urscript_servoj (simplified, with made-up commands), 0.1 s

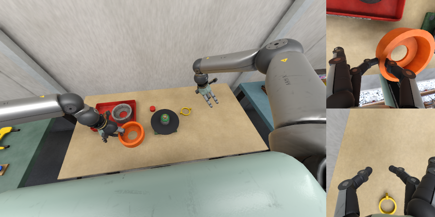R joints 96 30 -131 77 -68 -12 -58, 621 -390 115, 15 -45 -88, -95 -31 0, 39, tips 0 -29 145, 23 102 129, 0 27 147, -23 103 129. L joints 91 59 -115 127 -59 -9 -117, 384 214 125, 0 -20 -98, -1 -98 20, 6, tips 0 13 144, 23 -88 141, 0 -11 145, -23 -84 143. Torso joints 846. Base. Head -7 56. Camera 127 -8 740, 55 -7 -83, -13 -99 0
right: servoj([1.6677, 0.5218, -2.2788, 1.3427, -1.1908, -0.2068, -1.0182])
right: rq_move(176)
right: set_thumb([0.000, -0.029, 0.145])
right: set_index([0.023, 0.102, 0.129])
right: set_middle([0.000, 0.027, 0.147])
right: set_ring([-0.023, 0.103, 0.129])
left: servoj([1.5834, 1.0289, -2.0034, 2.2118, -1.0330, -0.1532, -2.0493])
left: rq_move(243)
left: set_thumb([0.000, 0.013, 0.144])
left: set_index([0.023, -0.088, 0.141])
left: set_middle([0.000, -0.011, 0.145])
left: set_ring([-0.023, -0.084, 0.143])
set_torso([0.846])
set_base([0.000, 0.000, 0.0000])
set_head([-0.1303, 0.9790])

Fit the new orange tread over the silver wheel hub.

right: servoj([1.6666, 0.5233, -2.2792, 1.3455, -1.1893, -0.2095, -1.0162])
right: rq_move(177)
right: set_thumb([0.000, -0.029, 0.144])
right: set_index([0.023, 0.102, 0.130])
right: set_ring([-0.023, 0.102, 0.129])
left: servoj([1.6245, 0.8974, -1.9517, 2.2031, -1.0665, -0.1043, -1.9055])
left: rq_move(255)
left: set_thumb([0.000, -0.022, 0.120])
left: set_middle([0.000, 0.037, 0.106])
left: set_ring([-0.023, -0.082, 0.144])
set_torso([0.847])
set_base([0.000, 0.000, 0.0004])
set_head([-0.1317, 0.9774])
